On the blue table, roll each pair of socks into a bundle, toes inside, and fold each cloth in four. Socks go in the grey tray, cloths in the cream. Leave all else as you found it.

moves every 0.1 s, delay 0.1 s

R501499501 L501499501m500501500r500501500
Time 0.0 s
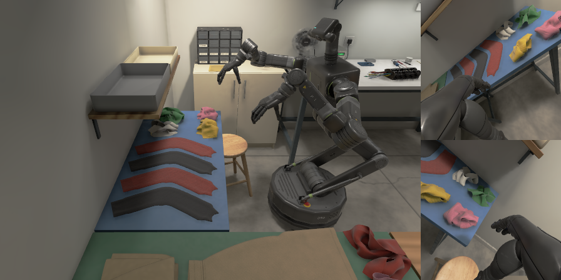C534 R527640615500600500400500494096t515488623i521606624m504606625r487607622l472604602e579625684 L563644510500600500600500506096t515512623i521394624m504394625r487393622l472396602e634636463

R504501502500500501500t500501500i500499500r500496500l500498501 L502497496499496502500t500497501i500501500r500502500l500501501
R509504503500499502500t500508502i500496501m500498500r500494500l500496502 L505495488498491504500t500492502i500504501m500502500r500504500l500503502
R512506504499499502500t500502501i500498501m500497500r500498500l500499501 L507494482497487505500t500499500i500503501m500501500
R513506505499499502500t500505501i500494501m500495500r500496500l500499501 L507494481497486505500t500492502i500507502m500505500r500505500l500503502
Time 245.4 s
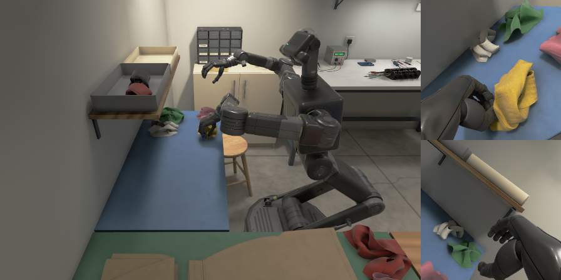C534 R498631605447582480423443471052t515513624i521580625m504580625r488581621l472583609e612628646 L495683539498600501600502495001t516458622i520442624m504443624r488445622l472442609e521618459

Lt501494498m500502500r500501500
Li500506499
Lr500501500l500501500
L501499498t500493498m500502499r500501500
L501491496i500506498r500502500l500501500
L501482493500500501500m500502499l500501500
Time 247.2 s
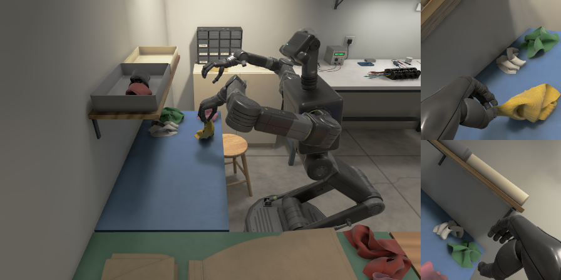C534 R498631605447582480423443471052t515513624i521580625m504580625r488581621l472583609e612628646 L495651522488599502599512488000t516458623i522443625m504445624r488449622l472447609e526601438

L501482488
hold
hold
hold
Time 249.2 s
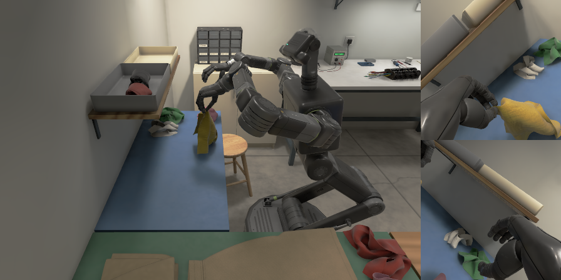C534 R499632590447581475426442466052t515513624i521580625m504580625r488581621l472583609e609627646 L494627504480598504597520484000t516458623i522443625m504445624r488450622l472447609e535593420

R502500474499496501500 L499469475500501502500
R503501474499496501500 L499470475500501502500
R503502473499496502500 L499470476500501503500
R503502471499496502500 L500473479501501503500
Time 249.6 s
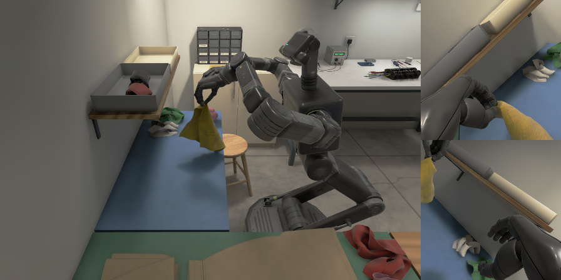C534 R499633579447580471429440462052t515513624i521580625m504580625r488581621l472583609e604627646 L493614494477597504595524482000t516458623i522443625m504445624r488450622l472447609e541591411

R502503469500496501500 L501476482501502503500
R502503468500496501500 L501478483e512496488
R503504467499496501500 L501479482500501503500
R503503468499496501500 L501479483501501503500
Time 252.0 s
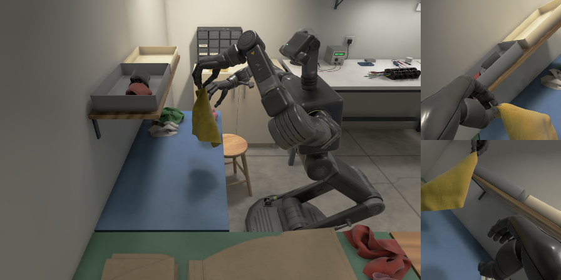C534 R501639542449577461439436453052t515513624i521580625m504580625r488581621l472583609e576624642 L492589474467594508591534478000t516458623i522443625m504445624r488450622l472447609e554590398

hold
hold
hold
hold
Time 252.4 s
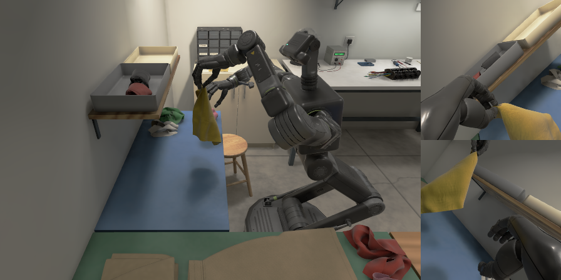C534 R501639542449577461439436453052t515513624i521580625m504580625r488581621l472583609e576624642 L492589474467594508591534478000t516458623i522443625m504445624r488450622l472447609e554590398

hold
hold
hold
hold
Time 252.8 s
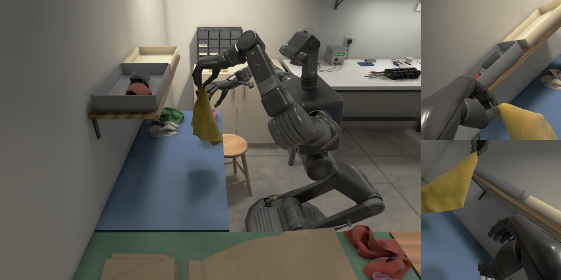C534 R501639542449577461439436453052t515513624i521580625m504580625r488581621l472583609e576624642 L492589474467594508591534478000t516458623i522443625m504445624r488450622l472447609e554590398

hold
hold
hold
hold
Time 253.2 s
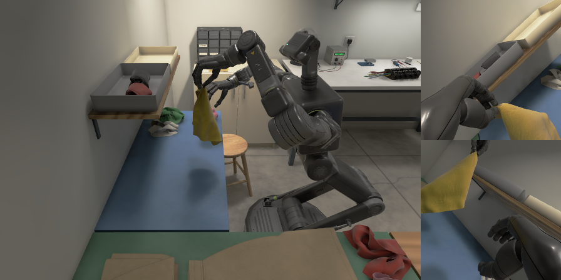C534 R501639542449577461439436453052t515513624i521580625m504580625r488581621l472583609e576624642 L492589474467594508591534478000t516458623i522443625m504445624r488450622l472447609e554590398

hold
hold
hold
hold
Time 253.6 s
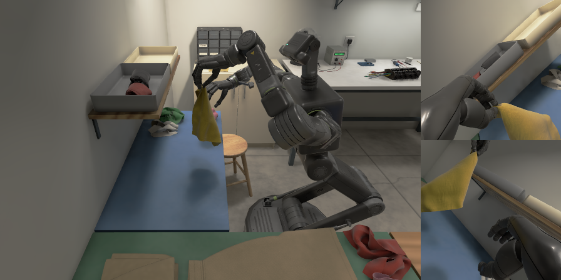C534 R501639542449577461439436453052t515513624i521580625m504580625r488581621l472583609e576624642 L492589474467594508591534478000t516458623i522443625m504445624r488450622l472447609e554590398

hold
hold
hold
hold
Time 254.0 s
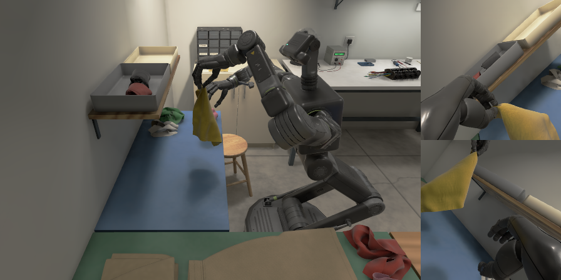C534 R501639542449577461439436453052t515513624i521580625m504580625r488581621l472583609e576624642 L492589474467594508591534478000t516458623i522443625m504445624r488450622l472447609e554590398

hold
hold
hold
hold
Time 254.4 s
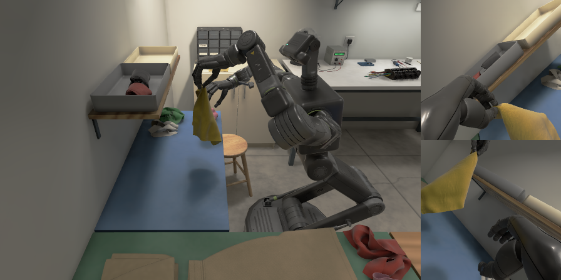C534 R501639542449577461439436453052t515513624i521580625m504580625r488581621l472583609e576624642 L492589474467594508591534478000t516458623i522443625m504445624r488450622l472447609e554590398

hold
hold
hold
hold
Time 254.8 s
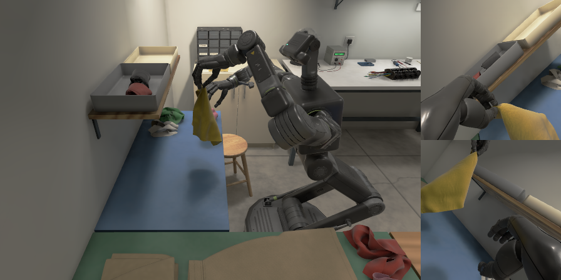C534 R501639542449577461439436453052t515513624i521580625m504580625r488581621l472583609e576624642 L492589474467594508591534478000t516458623i522443625m504445624r488450622l472447609e554590398

hold
hold
hold
hold
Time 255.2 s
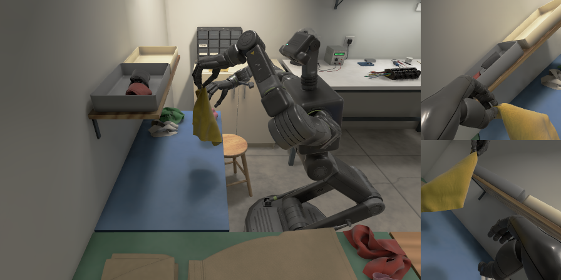C534 R501639542449577461439436453052t515513624i521580625m504580625r488581621l472583609e576624642 L492589474467594508591534478000t516458623i522443625m504445624r488450622l472447609e554590398

hold
hold
hold
hold
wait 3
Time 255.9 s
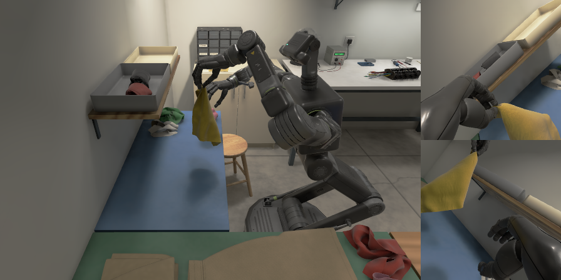C534 R501639542449577461439436453052t515513624i521580625m504580625r488581621l472583609e576624642 L492589474467594508591534478000t516458623i522443625m504445624r488450622l472447609e554590398

hold
hold
hold
hold
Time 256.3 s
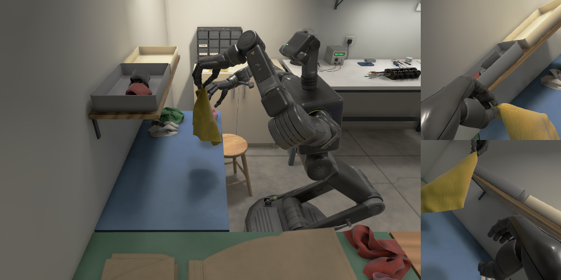C534 R501639542449577461439436453052t515513624i521580625m504580625r488581621l472583609e576624642 L492589474467594508591534478000t516458623i522443625m504445624r488450622l472447609e554590398

hold
hold
hold
hold
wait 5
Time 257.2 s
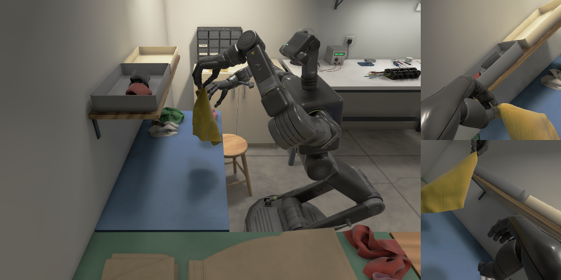C534 R501639542449577461439436453052t515513624i521580625m504580625r488581621l472583609e576624642 L492589474467594508591534478000t516458623i522443625m504445624r488450622l472447609e554590398

hold
hold
hold
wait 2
R499499498498499496500 L502499499500505500500
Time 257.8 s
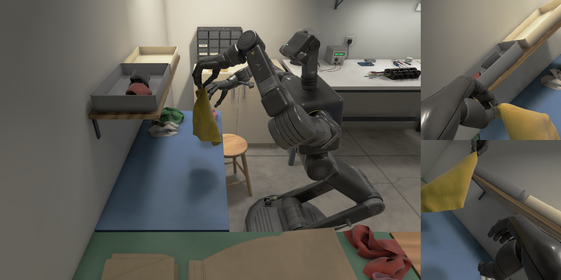C534 R501639542449577461439436453052t515513624i521580625m504580625r488581621l472583609e576624642 L492589474467594508591534478000t516458623i522443625m504445624r488450622l472447609e554590398

R498500496496499493500i500501500m500501500 L502500499500511500500
R497500495495499492500 L501500499501513500500
R498500495495498492500t500499500 L501500499501512500500
R498499496495498492500 L502500500500512501500
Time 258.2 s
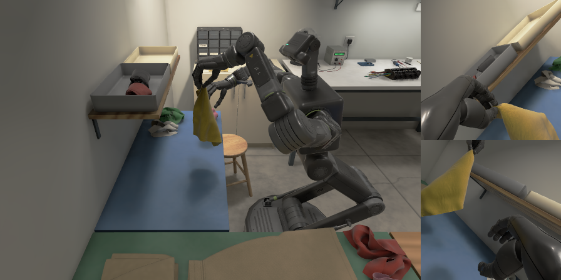C534 R501639541456579456435439455052t515513624i521581625m504581625r488581621l472583609e574624642 L493589474468594512588534466000t516458623i522443625m504445624r488450622l472447609e554593396

R498500497494499492500r500501500l500501500 L503499500500513501500e502508494
R497500497494499492500 L502499500500513500500
R498500495495498492500t500499500i500501500m500501500 L502500500500513500500
R497500495495499492500 L502501500500513500500
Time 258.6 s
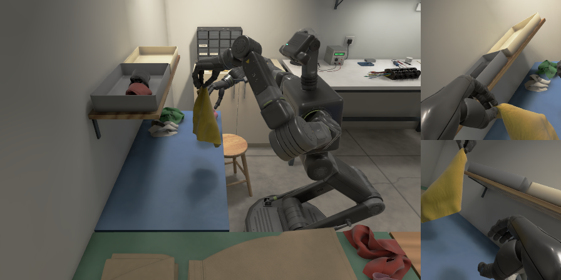C534 R500640539467579449428444459053t515513624i521581625m504581625r488582621l472584609e573623641 L493589474471594518580534451000t516458623i522443625m504445624r488450622l472447609e554596394

R497500496495499492500 L501500499501512500500
R498500496495498492500 L501499500500512500500
R498500496495498492500t500499500i500501500r500501500 L502500500500512500500
R498501496495499492500 L502500500500513500500
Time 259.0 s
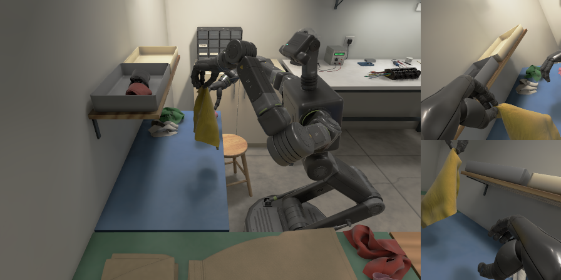C534 R498640537478579442423450461054t515512624i521582625m504582625r488582621l472584609e570622640 L493589474475594523569534437000t516458623i522443625m504445624r488450622l472447609e553600393

R497501496495499492500m500501500l500501500e495495498 L501500500500513500500
R498501496495499492500e495497498 L502500500500513500500
R497500496495499493500t500499500e493499496 L502500500500512500500
R498501496495498492500 L501500500500512499500
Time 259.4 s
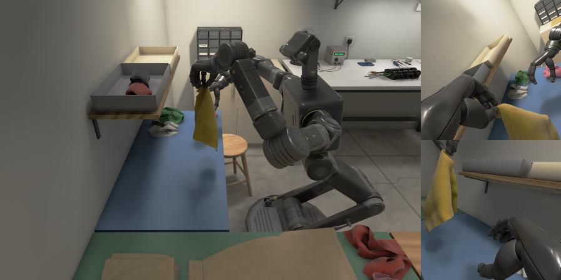C534 R497641535489576436418457463056t515511624i521582625m504582625r488583621l472585609e568621639 L494590475479594528555534424000t516458623i522443625m504445624r488450622l472447609e550603394

R498500496494498492500i500501500m500501500r500501500 L501499501500512500500
R498501496494499492500 L501501501500512500500
R497501496495499492500l501501500 L502500500500513500500
R497501496495499492500 L502500500500513500500
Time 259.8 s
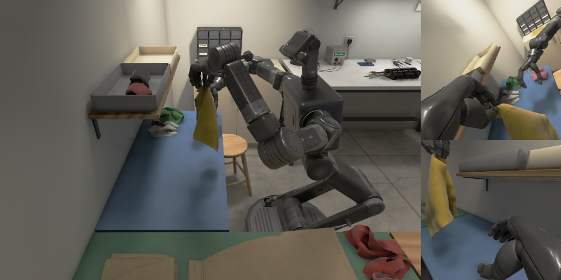C534 R496641533499571430414464464057t515511624i521583625m504583625r488584621l472585609e565622638 L494590475485594531541534415000t516458623i522443625m504445624r488450622l472447609e547605396

R498500496495499492500t500499500 L502500500500512500500e492502507
R498500496495498492500 L501500500500512500500
R498501496495498492500i500501500m500501500r500501500 L501499500500512500500
R498500496495499493500 L502499501500513500500
